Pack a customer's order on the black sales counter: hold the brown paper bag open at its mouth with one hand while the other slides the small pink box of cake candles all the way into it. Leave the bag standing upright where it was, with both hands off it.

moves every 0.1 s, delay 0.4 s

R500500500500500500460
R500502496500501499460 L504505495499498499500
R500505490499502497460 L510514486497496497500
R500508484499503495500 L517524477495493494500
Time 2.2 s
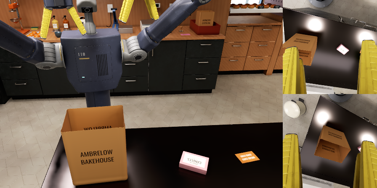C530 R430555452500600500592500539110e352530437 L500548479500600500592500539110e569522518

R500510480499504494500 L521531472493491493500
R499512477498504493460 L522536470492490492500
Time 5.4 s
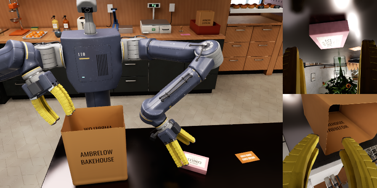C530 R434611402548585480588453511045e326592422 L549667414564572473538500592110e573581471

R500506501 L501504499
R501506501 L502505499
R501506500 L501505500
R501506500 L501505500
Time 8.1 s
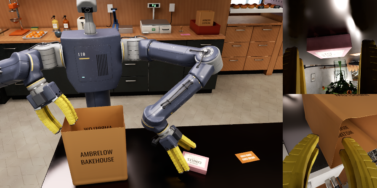C530 R435621403548585480588453511045e325598423 L551675414564572473538500592107e574587470

hold
hold
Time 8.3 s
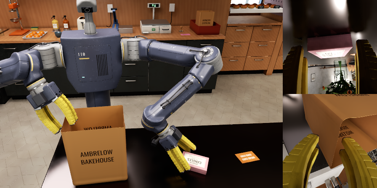C530 R435621403548585480588453511045e325598423 L551675414564572473538500592084e574587470

hold
hold
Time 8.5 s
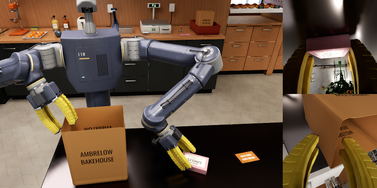C530 R435621403548585480588453511045e325598423 L551675414564572473538500592072e574587471

R500501500499500500460 L499486499502500505500
R499501500499500500460 L498471499504499510500
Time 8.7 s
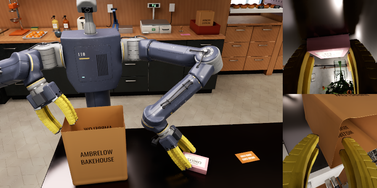C530 R435621403548585480588453511045e325598423 L551675414564572473538500592071e574587471

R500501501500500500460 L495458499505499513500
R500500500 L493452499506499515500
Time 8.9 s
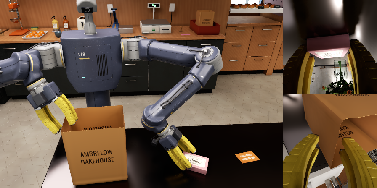C530 R435621403548585480588453511045e325598423 L551675414564572473538500592071e574587471

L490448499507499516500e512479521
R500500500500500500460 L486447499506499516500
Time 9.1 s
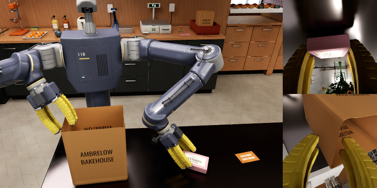C530 R435621403548585479588453511045e325598423 L551669414559577476538500593074e577584474

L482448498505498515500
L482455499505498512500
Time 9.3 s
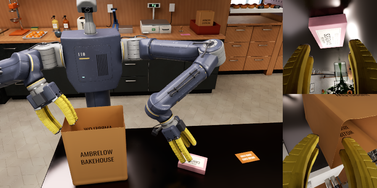C530 R435621403548585480588453511045e325598423 L549662413553582478537500593075e578581476

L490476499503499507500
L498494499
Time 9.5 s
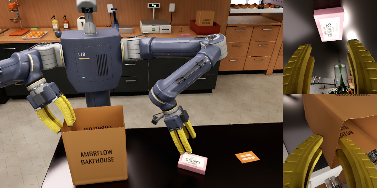C530 R435621403548585480588453511017e325598423 L546647413540590484537500593069e581574483

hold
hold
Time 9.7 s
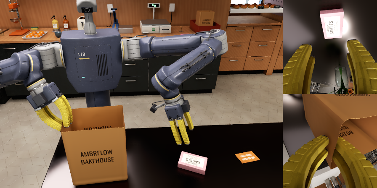C530 R435621403548585480588453511001e325598423 L542637413531594488535500594069e581570484

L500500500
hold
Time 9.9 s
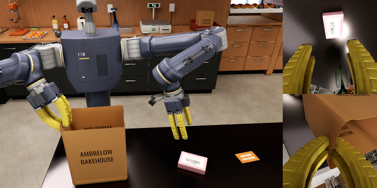C530 R435621403548585480588453511000e325598423 L541635413529595489535500594069e581569484

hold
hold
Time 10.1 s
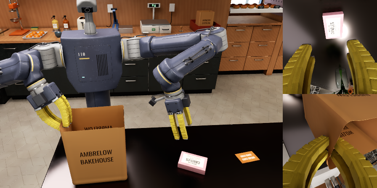C530 R435621403548585480588453511000e325598423 L542635413530595489535500594069e581569484

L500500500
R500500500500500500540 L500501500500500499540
